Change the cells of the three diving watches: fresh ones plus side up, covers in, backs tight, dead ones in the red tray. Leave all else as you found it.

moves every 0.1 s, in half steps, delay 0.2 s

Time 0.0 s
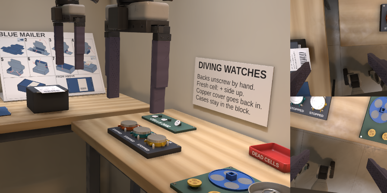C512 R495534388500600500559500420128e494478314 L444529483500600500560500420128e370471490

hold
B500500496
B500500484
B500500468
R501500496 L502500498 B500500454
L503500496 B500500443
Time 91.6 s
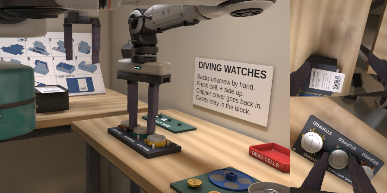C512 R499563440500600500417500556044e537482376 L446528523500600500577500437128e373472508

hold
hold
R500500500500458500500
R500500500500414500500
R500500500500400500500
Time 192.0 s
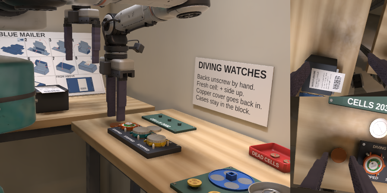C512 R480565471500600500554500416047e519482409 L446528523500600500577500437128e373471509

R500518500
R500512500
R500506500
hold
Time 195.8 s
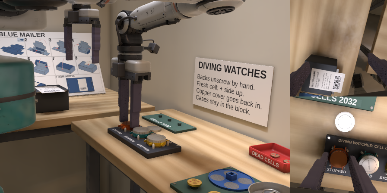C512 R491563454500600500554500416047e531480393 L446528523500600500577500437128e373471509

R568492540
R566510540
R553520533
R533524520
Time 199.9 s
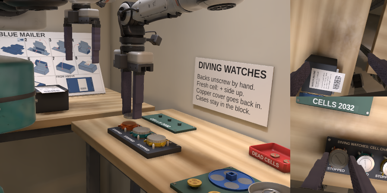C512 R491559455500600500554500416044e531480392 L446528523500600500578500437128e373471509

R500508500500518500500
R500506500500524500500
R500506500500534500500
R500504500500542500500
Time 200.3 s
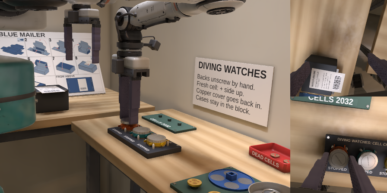C512 R490562454500600500545500411044e531481392 L446528523500600500577500437128e373471509

R500504500500544500500
R500502500502542500500
R500500500502526500500
R500500500
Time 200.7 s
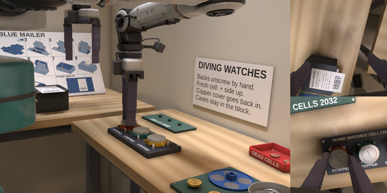C512 R490563454500600500515500401044e531482392 L446528523500600500577500437128e373471509

hold
hold
hold
R500500500500508500500
R500502500500546500500
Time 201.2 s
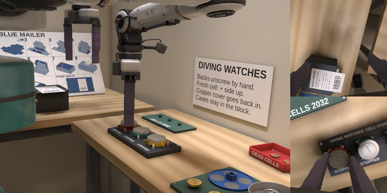C512 R490563454500600501508501400044e531482392 L446528523500600500577500437128e373471509

R500502500500586500500
R500502500500604500500
R500500500500608500500
R500500500500608500500
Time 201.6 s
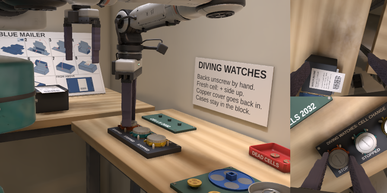C512 R490563454500600500464500407044e531482392 L446528523500600500577500437128e373471509

R500500500500608500500e502496498
R500500498500608500500
R500500498500608500500
R500500500500608500500
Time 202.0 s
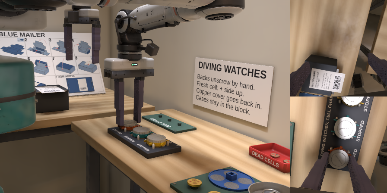C512 R490563454500600500407500463044e531483392 L446528523500600500577500437128e373471509

R500500500500608500500
R500500500500608500500
R500500500500608500500
R500500500500606500500e500494502
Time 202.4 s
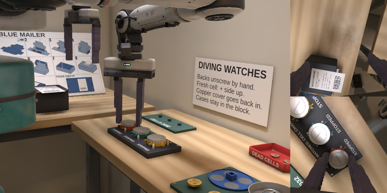C512 R490563454500600500410500543044e531484392 L446528523500600500577500437128e373471509

R500500500500608500500
R500500500500608500500
R500500500500608500500
R500500500500608500500
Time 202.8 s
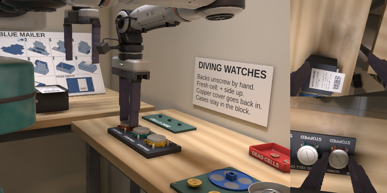C512 R490563454500600500470500595044e531483392 L446528523500600500577500437128e373471509

R500500500500600500510
R500500500500562500507
R500500500500522500500
hold
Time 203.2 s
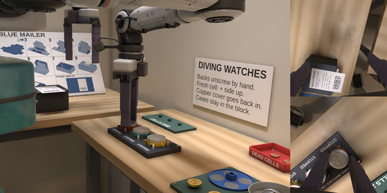C512 R490563454500600500543500590044e531484392 L446528523500600500577500437128e373471509

hold
hold
R500500500500492500500
R500500500500456500500
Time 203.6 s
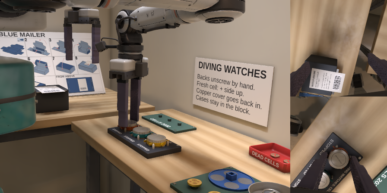C512 R490563454500600500546500589051e531484392 L446528523500600500577500437128e373471509

R500500500500416500500
R500500500500398500500
R500500500500396500500e500494500
R500500500500396500500
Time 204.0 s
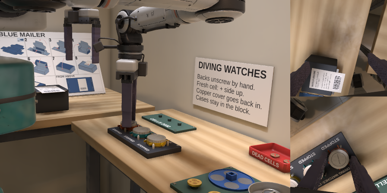C512 R490563454500600500495500600051e531485392 L446528523500600500577500437128e373471509

R500500502500396500500
R500502500500396500500
R500500500500394500500
R500500500500394500500
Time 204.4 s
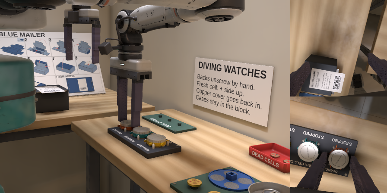C512 R490563454500600500425500567051e531484392 L446529523500600500578500437128e373471509

R500500500500396500500e500490502
R500500500500396500500
R500498500500396500500
R500500500500396500500
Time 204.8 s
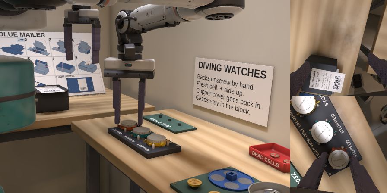C512 R490563454500600500400500493051e531483392 L446528523500600500578500437128e373471509

R500500500500394500500
R500500500500394500500
R500500500500396500500
R500500498500396500500
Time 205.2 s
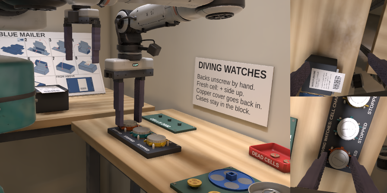C512 R490563454500600500436500423051e531483392 L446528523500600500578500437128e373471509

R500500500500396500500
R500500500498396500500e499494504
R500500500498396500500
R500500500500394500500
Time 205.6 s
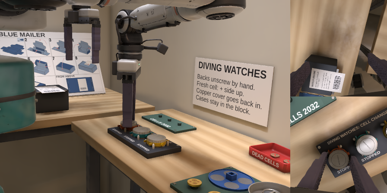C512 R490563454500600500510500401051e531482392 L446528523500600500577500437128e373471509

R500500500500394500500
R500500500500396500500
R500500500500404500460
R500500500500440500460
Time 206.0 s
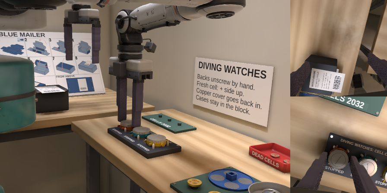C512 R490563454500600500579500438051e531482392 L446528523500600500577500437128e373471509

R500500500500478500460
R500500500500496500460
R500500500500502500490
R500500500500502500490
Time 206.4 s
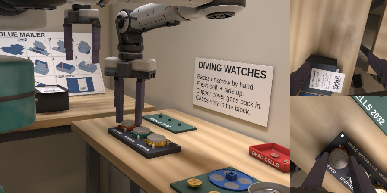C512 R490563454500600500592500462044e531482392 L446528523500600500577500437128e373471509

R500500500500500500490
Re497492504 Le500502500
hold
hold
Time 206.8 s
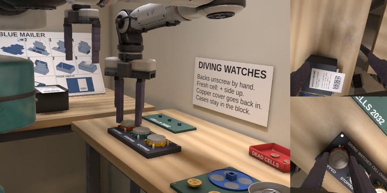C512 R490563454500600500592500461044e531482392 L446528523500600500577500437128e373471509

hold
R500500500500544500500
R500500500500590500500
R500500500500604500500
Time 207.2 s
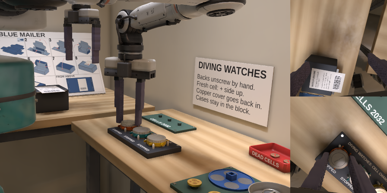C512 R490563454500600500586500449044e531482392 L446528523500600500578500437128e373471509

R500500500500604500500
R500500500500604500500
R500500500500606500500
R500500500500606500500e502498500
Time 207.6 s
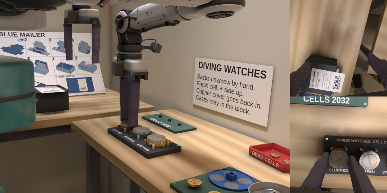C512 R490563454500600500524500403044e531482392 L446528523500600500578500437128e373471509

R500500500500604500500
R500500500500604500500
R500500500502606500500
R500500500502606500500e502498498
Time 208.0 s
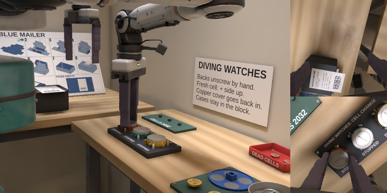C512 R490563454500600500447500415044e531483393 L446528523500600500577500437128e373471509

R500500500500604500500
R500500500500604500500
R500500500500606500500
R500500500500606500500
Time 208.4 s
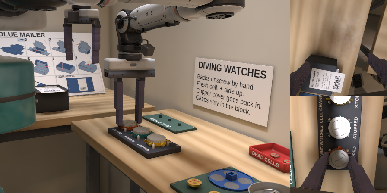C512 R490563454500600500402500479044e531483392 L446528523500600500577500437128e373471509

R500500500500604500500
R500500500502604500500e500496500
R500500500502606500500
R500500500500606500500
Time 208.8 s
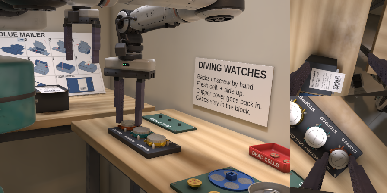C512 R490563454500600500417500555044e531483392 L446528523500600500577500437128e373471509

R500500500500604500500
R500500500500604500500
R500500500500604500500
R500500500500606500500
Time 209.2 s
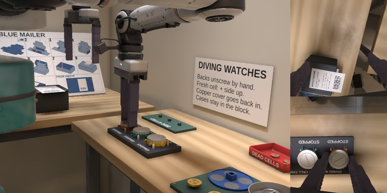C512 R490563454500600500482500598044e531484392 L446528523500600500577500437128e373471509

R500500500500598500510e500494502
R500500500500560500507
R500500500500520500500
hold
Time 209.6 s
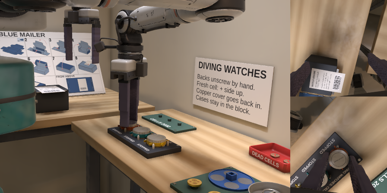C512 R490563454500600500546500589044e531484392 L446529523500600500578500437128e373472509

R500500500500500500500
hold
R500500500500492500500
R500500500500456500500
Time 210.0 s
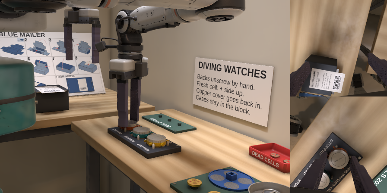C512 R490563454500600500547500588051e531484392 L446528523500600500577500437128e373472509

R500500500500418500500
R500500500500402500500
R500500500500400500500
R500500500500398500500
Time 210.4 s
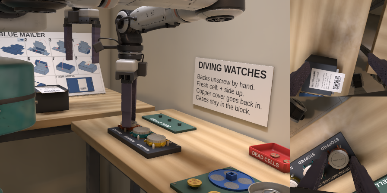C512 R490563454500600500497500600051e531484392 L446528523500600500577500437128e373472509

R500500500500398500500
R500500500500398500500
R500500500500398500500e500494500
R500500500500398500500
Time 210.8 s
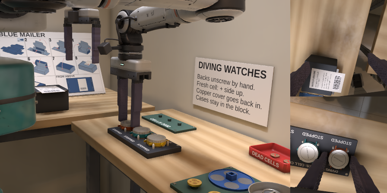C512 R490563454500600500428500569051e531484392 L446528523500600500577500437128e373472509

R500500500500398500500
R500500500500398500500
R500500500500398500500
R500500500500398500500e500492502
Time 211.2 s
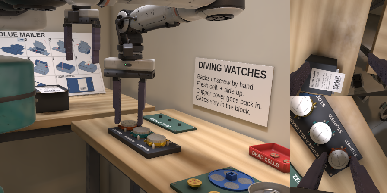C512 R490563454500600500400500499051e531483392 L446528523500600500577500437128e373471509

R500500500500398500500
R500500500500398500500
R500500500500398500500
R500500500500398500500
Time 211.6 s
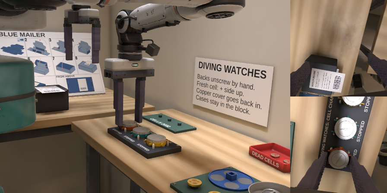C512 R490563454500600500430500429051e531482392 L446528523500600500577500437128e373471509

R500500500500398500500
R500500500500398500500
R500500500500398500500
R500500500500398500500e500494502
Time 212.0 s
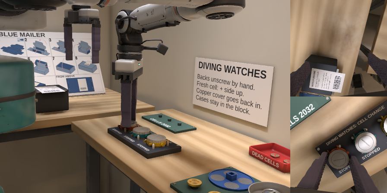C512 R490563454500600500500500400051e531483392 L446528523500600500577500437128e373471509

R500500500500398500500
R500500500500398500500
R500500500500406500460
R500500500500442500460
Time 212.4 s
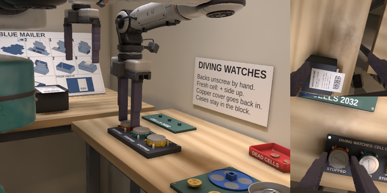C512 R490563454500600500571501429051e531482392 L446528523500600500578500437128e373471509

R500500500500480498460
hold
R500500500500500500490
R500500500500500500490
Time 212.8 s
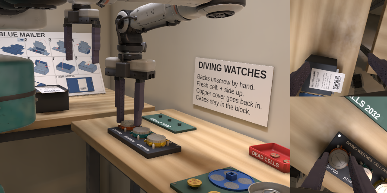C512 R490563454500600501587500450044e531482392 L446528523500600500577500437128e373471509

R500500500500500500490
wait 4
R500500500500546500500
R500500500500592500500
R500500500500608500500e500496502
R500500500500608500500
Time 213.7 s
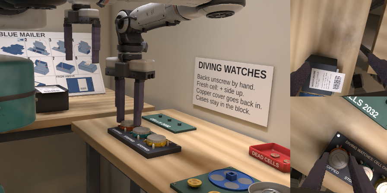C512 R490563454500600500572500431044e531482392 L446528523500600500578500437128e373471509

R500500500500608502500
R500500500500608502500
R500500500500608500500
R500500500500608500500e502498498
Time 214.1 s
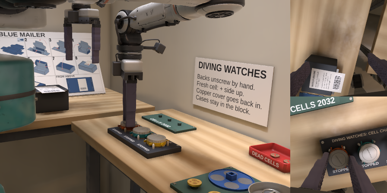C512 R490563454500600500498500400044e531483392 L446528523500600500577500437128e373471509

R500500500502608500500
R500500500500608500500
R500498500500608500500
R500498500500608500500
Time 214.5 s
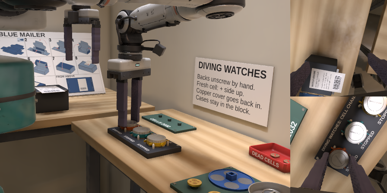C512 R490563454500600500426500433044e531483392 L446528523500600500578500437128e373471509

R500500500500608500500
R500500500500608500500e500494502
R500500500500608500500
R500498500500608500500
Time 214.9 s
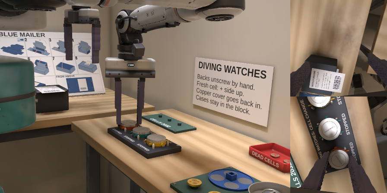C512 R490563454500600500400500509044e531483392 L446528523500600500577500437128e373471509

R500500500500610500500
R500500500500610500500
R500500500500608500500
R500500500500608500500
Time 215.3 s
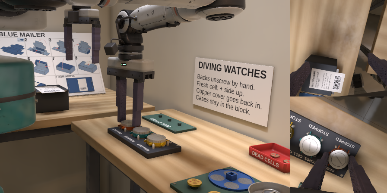C512 R490563454500600500440500580044e531484392 L446528523500600500577500437128e373471509

R500500500500608500500
R500500500500602500500e500498500
R500500500500566500500
hold
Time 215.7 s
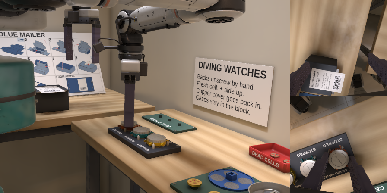C512 R490563454500600500515500599045e531484392 L446528523500600500577500437128e373471509

hold
hold
R500500500500504500510
R500500500500504500509
hold
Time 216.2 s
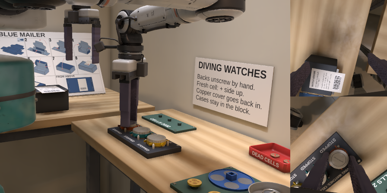C512 R490563454500600500533500594044e531484392 L446528523500600500577500437128e373471509

hold
hold
hold
hold
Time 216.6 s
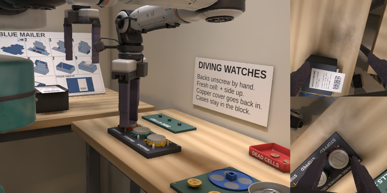C512 R490563454500600500535500594053e531484392 L446528523500600500577500437128e373471509

hold
R500476498500498500500 Le502508498
R501450494
R503424480500496500500
R508410467500494500540
R511418445498494500540
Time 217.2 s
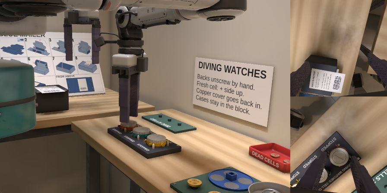C512 R491556453500600501534499594053e533480389 L446528523500600500577500437128e373472508

R514432431498496500540
R516450430498496500540
R515468436498496500540
R510484451498498502534
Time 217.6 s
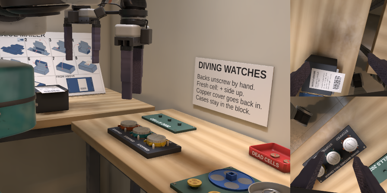C512 R493539441500600501530499595087e537474377 L446528523500600500577500437128e373472508

R506492466
R503496482498498500500
hold
hold
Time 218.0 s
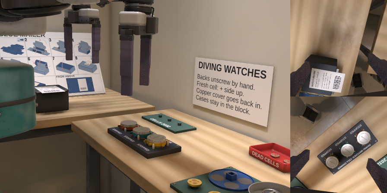C512 R496535431500600501528499596128e538473369 L446528523500600500577500437128e373472508

hold
hold
hold
hold
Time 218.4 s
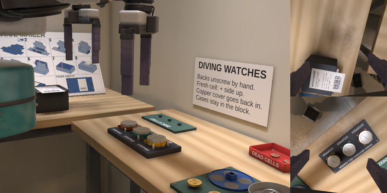C512 R496535431500600500528500596128e538473369 L446528523500600500578500437128e373472508

hold
hold
hold
hold
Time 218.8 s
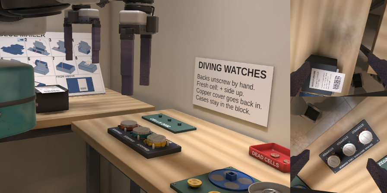C512 R496535431500600500528500596128e538473369 L446528523500600500577500437128e373472508

hold
hold
hold
hold
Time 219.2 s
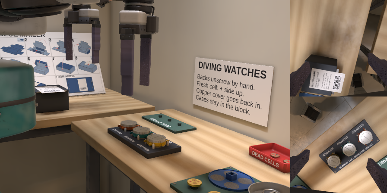C512 R496535431500600500528500596128e538473369 L446528523500600500577500437128e373472508

done
